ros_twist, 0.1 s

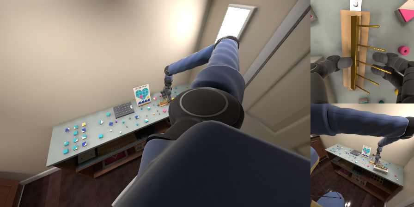R 416 -841 25, -1 0 -100, 84 -54 -1, 40, tips 0 -32 158, 15 30 161, -15 30 161. Base. Head -58 48. Camera 94 -79 879, 35 -57 -75, -85 -52 0

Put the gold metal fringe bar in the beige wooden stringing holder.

twist: {linear: {x: -0.024, y: -0.038, z: -0.001}, angular: {x: 0.00, y: 0.00, z: 0.00}}
gripper: {position: 0.040}
thumb: {thumb_x: 0.000, thumb_y: 0.000, thumb_z: 0.000}
index: {index_x: 0.000, index_y: 0.000, index_z: 0.000}
middle: {middle_x: 0.000, middle_y: 0.000, middle_z: 0.000}
cmd_vel: {linear: {x: 0.000, y: 0.000}, angular: {z: 0.00}}
head: {pan: 0.00, tilt: 0.00}
